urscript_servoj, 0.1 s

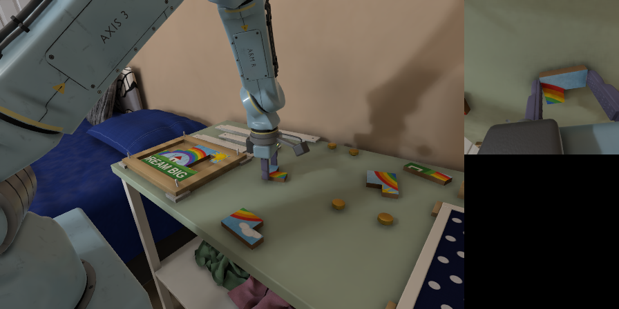R joints 20 45 25 109 -43 39 -93, 550 -20 20, 0 0 -100, 94 35 0, 58. Torso joints 472. Base. Camera 119 -381 341, 60 67 -42, 71 -70 -10
servoj([0.3538, 0.7880, 0.4381, 1.9018, -0.7583, 0.6794, -1.6316])
rq_move(49)
set_torso([0.472])
set_base([0.000, 0.000, 0.0000])

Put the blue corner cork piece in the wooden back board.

servoj([0.3610, 0.7725, 0.4482, 1.9026, -0.7524, 0.6966, -1.6448])
rq_move(76)
